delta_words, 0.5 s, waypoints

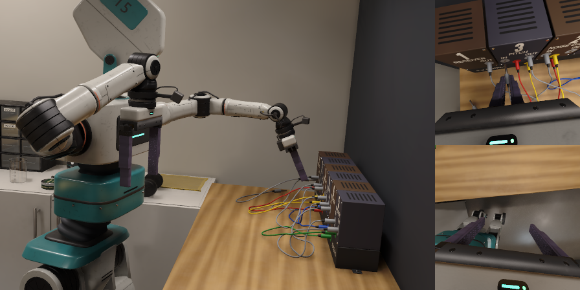R -167 308 1226, 0 100 0, -34 0 -94, 128. L 347 444 1894, 44 90 -5, -10 0 -99, 12. Base. Camera 552, 1 18 98, 100 -6 0

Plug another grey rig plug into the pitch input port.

R right 0 L right 10 near 1 tipaway 0 close 12 B500500500
